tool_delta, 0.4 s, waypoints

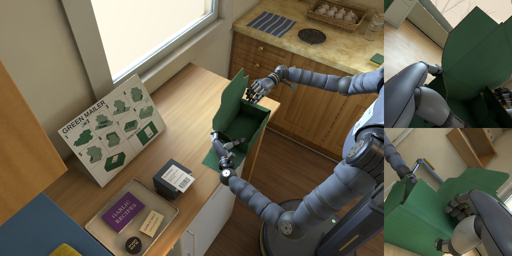R 304 978 1013, -59 69 -41, -46 -71 -54, 53, tips 15 13 124, 21 81 125, 4 81 125, -12 81 122, -27 83 109. L 167 1006 828, 54 5 84, 84 5 -54, 96, tips 31 27 116, 21 -112 121, 4 -108 125, -10 -40 66, -23 -39 59. Base. Camera 1957, 0 76 65, 100 0 0

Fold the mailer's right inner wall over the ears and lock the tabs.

R504516525540504486501t500500500i501501500m500500500r500500500l500500500 L485501501500499505500t462497496i499502501m500500500r500500500l500500501 B500500500
